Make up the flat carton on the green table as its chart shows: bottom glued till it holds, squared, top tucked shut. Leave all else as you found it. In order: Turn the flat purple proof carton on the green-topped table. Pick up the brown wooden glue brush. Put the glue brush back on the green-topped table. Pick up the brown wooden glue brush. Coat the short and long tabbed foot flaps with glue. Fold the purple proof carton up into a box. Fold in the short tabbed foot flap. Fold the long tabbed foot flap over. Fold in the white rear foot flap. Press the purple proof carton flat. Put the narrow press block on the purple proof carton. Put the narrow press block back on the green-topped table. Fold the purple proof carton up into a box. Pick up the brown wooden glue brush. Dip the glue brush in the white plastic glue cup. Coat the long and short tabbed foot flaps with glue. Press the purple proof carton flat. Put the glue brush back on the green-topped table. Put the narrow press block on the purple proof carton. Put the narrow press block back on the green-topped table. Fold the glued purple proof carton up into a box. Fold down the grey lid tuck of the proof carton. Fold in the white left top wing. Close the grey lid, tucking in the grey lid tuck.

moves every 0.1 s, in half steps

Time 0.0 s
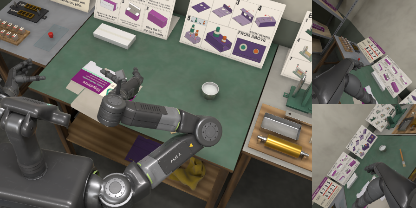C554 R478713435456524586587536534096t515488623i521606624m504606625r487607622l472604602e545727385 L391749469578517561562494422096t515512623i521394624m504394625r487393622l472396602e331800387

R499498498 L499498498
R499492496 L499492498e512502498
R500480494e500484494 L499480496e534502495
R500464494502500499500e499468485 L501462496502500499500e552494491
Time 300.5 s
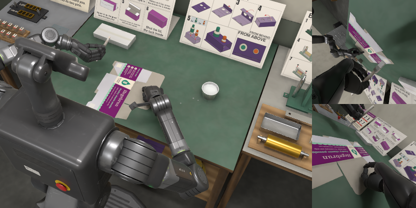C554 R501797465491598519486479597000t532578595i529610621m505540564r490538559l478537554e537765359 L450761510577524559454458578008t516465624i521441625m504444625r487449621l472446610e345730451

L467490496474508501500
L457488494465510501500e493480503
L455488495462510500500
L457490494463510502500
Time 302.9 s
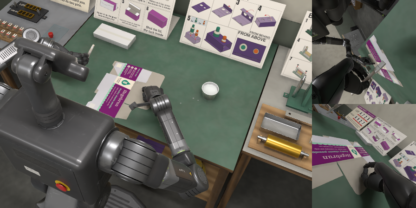C554 R501797465491598519486479597000t532578595i529610622m505540564r490538559l478537554e537765359 L434759492580537547459477588008t515465624i520441625m504444625r487449621l472446609e337738438

L514508414539490497500
L514508414539490499500
L514512414539490499500e448458447
L515512415539490499500
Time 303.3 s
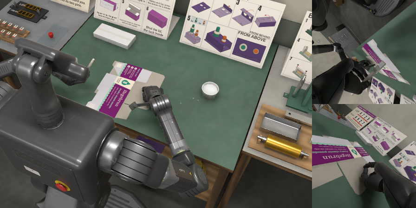C554 R501797465491598519486480597000t532578595i529610622m505540564r490538559l478537554e537765359 L437761476577523560453456577008t515465624i520441625m504444625r487449621l472446609e326732426

L514514418537490498500
L513514425535490499500
Ri499496501 L514512431530492499500
L517516439528494498500
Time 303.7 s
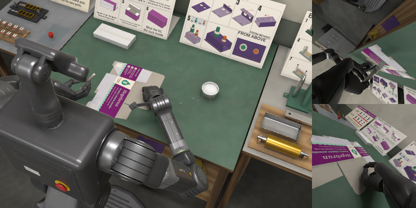C554 R501797465491598519486480597000t532578595i529610621m505540564r490538559l478537554e537765359 L439763462573507568448441562008t515465624i520441625m504444625r487449621l472446609e321728419

L518522445523494498500
L518532454517496499500
Ri500496501 L517536465509498500500
L519540475
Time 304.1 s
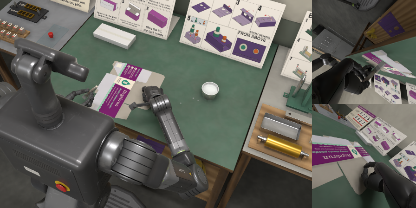C554 R501797464491598519486480597000t532578595i528610621m505540564r490538559l478537554e537765359 L442769454571499570446436555008t515465624i520441625m504444625r487449621l472446610e325741404

L519540480
L515534486
Ri500495502 L509518491
hold
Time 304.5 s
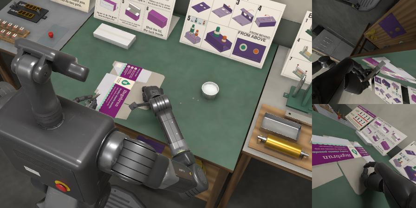C554 R501797464491598519486480597000t532578595i529610621m505540564r490538559l478537554e537765359 L444774451571500570446436555008t515465624i520441625m504444625r487449621l472446610e327746401

hold
hold
hold
hold
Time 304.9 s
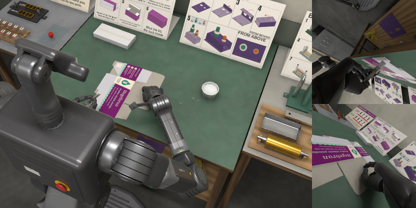C554 R501797464491598519486480597000t532578595i529610621m505540564r490538559l478537554e537765359 L444774451571500570446436555008t515465624i520441625m504444625r487449621l472446610e327746401

L502500504
Ri500495502
L502502504
L501500502
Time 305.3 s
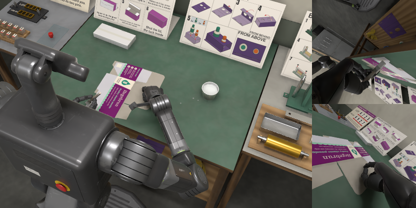C554 R501797464491598519486480597000t532578595i529610621m505540564r490538559l478537554e537765359 L444775451571500570446436555008t515465624i520441625m504444625r487449621l472446609e327746401

hold
hold
L510500506
L517500512
